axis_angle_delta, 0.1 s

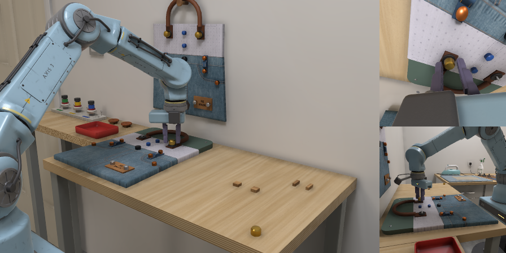R 653 79 42, 0 0 -100, -58 82 0, 26. Camera -172 -667 393, 74 62 -27, 64 -77 -1

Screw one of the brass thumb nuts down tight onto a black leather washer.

position: 0.4 0.5 0.0; rotation: 0.00 0.00 1.00 27.0
